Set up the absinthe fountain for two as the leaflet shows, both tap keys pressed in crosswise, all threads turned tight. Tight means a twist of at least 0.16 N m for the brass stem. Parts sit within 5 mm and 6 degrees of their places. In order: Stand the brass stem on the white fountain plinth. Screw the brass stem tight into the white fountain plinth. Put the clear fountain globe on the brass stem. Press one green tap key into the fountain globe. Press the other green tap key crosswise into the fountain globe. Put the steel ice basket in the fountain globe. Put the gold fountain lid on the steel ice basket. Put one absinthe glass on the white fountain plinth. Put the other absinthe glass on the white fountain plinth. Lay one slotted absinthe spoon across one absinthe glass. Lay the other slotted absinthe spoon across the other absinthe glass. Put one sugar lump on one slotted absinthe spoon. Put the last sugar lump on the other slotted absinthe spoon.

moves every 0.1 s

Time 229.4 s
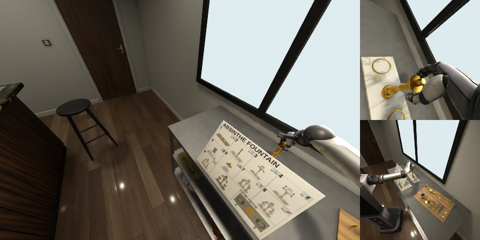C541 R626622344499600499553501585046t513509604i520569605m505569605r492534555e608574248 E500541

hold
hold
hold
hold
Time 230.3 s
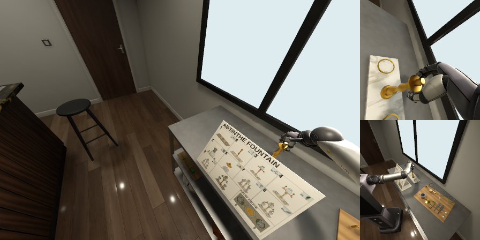C541 R626621344500600500536500593039t513513604i520565605m505565605r492534555e608575247 E500541

R499499500500516500500t500504500i500496500m500496500
R498499499500528500500t500506500i500497500
R498499499500542500500t502523495i499490498m500490497r500500498
R498499499500554500500t505537486i498482495m499482493
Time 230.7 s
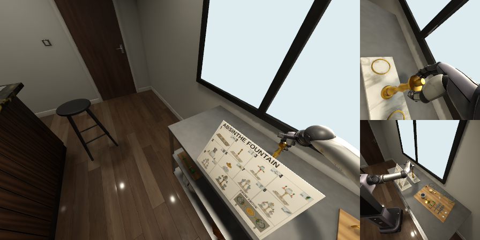C541 R626621344500600500553500585035t512515604i520563605m505563606r492534555e608574249 E500541

R499499500500561499500t506541482i498478494m499479491r500500497
R499499501500565499500t506541481i497476493m499477491
R500499501500566499500t506539482i497477493m500479491r500500498
R500499500501566499500t505534486i497481495m501482493r500500498
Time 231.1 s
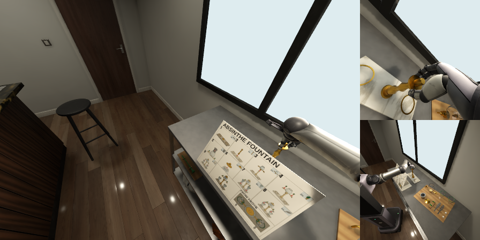C541 R626622344499600499597501526031t512517605i520562605m503560605r492534552e603565262 E500541

R500499500501566499500t504529490i499485496m502487495r500500498
R500499500500565499500t502519495i499490498m501492497
R499499501500558499500t501507499i499497499m499497499r500500501
R499499501500548499500t501501500i499502500m499501500
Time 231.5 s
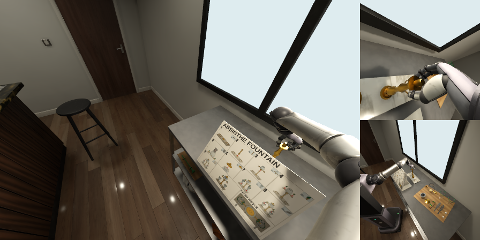C541 R627622343499600500593500464033t511515604i520561605m504560605r492534550e593563280 E500541

R498499500500530499500t502500500i500503500m499502500
R499499499501513500500t502499500i500504500m499503500
R499499499500492500500t502498500i500505500m499504500
R500498499500475500500t501493500i500507500m501509500r500500502e520494476
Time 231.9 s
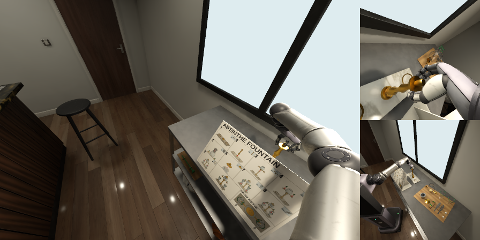C541 R626622343500600500578500438039t512513604i520565605m502564605r492534552e587565285 E500541

R499498499500458500500t501494500i500503500m502506500r500500503
R499498499501446500500t501497500m502503500
R498499499501438500500t500501500r500500502
R497499499500434500500m501499500
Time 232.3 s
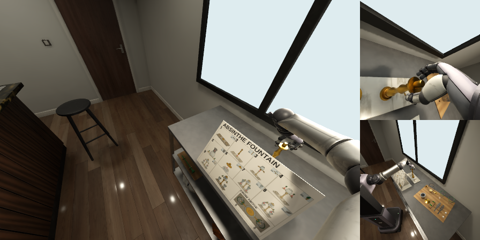C541 R627621344500600500599500485048t513508604i520569605m504569605r492534555e598563272 E500541

R497499499500433500500t500502500
R497499500500433500500
R497499500500433500500
R498499500501434500500
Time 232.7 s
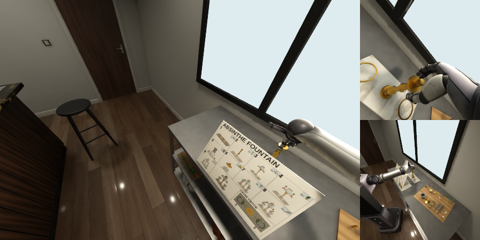C541 R626621344500600499588501548046t513510604i520568605m505569605r492534555e606569255 E500541

R499499500501441499500
R500499500502452499500t500504500i500496500m500496500
R500499500501470499500t500505500i500495500m500495500
R499499500501486500500t500505500i500495500m500495500
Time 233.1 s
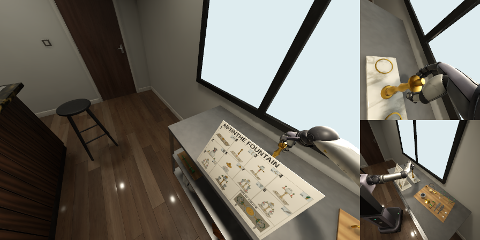C541 R626622344500600500543500590043t513511605i520567605m505567605r492534555e608575248 E500541

R499499500500497500500t500504500i500495500m500495500
R499499499500504500500t500504500i500496500m500495500
R499499499500515500500t500508499m500497499
R499499499500528500500t502525494i499489498m500490497r500500498
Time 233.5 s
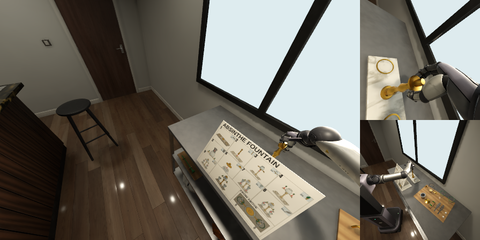C541 R626622344500600500539500592036t513514605i520563605m505562605r492534555e608575248 E500541

R499499499500543500500t504539485i498481495m499482493
R499499500500554500500t505541481i498479493m499480491r500500497
R499499500500561499500t506541481i497476493m499478491
R500499500500565499500t505538483i497478493m500480492r500500498
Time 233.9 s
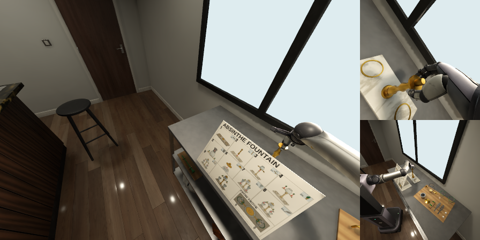C541 R626622344499600500581501558031t512518604i521562605m504561605r492534553e606569254 E500541

R500499500500566499500t504534487i497481495m500482494r500500498
R500499500500566499500t503528491i498485497m501486496r500500498
R500499500500566499500t502521495i499489498m501491498r500500498
R499499500500565499500t502514497i499493499m501494498
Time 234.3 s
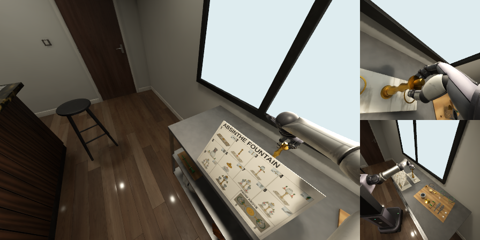C541 R627622344499600500600501499032t512516605i520561605m505560605r492534551e598562271 E500541

R499499500500558499500t501506499i500498499m499498499r500500501
R498499500500548499500t501501500i500502500m499501500
R498499500501530499500t501500500i500503500m499502500
R498499499501512500500t502499500i500504500m500503500
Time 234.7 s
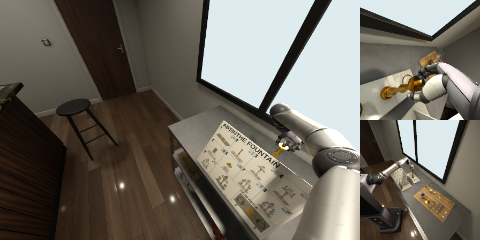C541 R627622343500600500579500438036t511513605i520562605m504562605r492534551e587565286 E500541

R498499499500492500500t501498500i500505500m500504500
R499498499500475500500t501492499i500507500m500509500r500500502
R500498499500458500500t501495500i500504500m501507500r500500503e530492462
R500499499500446500500t501498500m501503500r500500503
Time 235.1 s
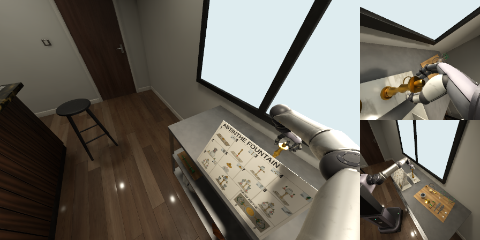C541 R627622344500600500589500454048t512508604i520569605m504570605r492534553e591563281 E500541

R499499499501438500500m501499500r500500502
R497499499501434500500t500502500r500500502
R496499499501433500500
R496499500500433500500
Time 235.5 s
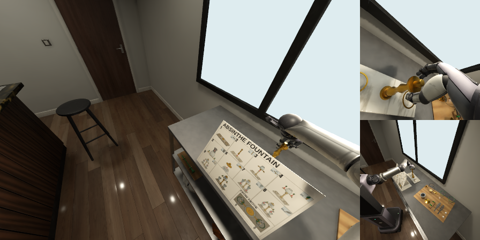C541 R627622344500600500598500522047t513509605i520569605m505569605r492534555e603564263 E500541

R497499500500433500500
R498499500500435500500
R499499500501441499500
R500498500502451499500
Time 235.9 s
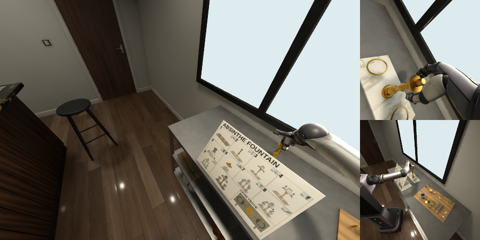C541 R626622344499600499559501581047t513509604i520569605m505569605r492534556e608573250 E500541

R500498500502468499500
R500498500501483499500
Rt500501500
hold
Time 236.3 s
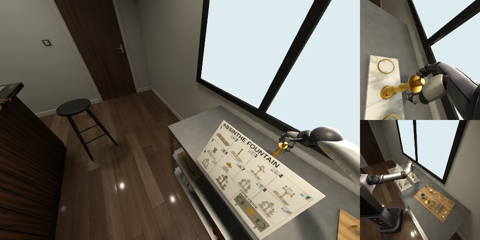C541 R626621344500600500535500594047t513509604i520569605m505569605r492534556e608575247 E500541

hold
hold
R499500499500501500500t500504500i500496500m500496500
R499500499500503500500t500505500i500495500m500495500
R498500499500505500500i500495500m500495500
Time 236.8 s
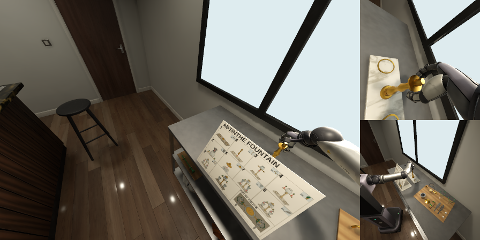C541 R626622344500600500536500593039t513513605i520565605m505565605r492534556e608575247 E500541

R498499500500507500500t500504500i500495500m500495500
R498499500500516500500t500504500i500495500m500495500
R499499500500527500500t499500500i499500500m500499500
R499500499500542500500t501517497i499493499m500493498r500500499
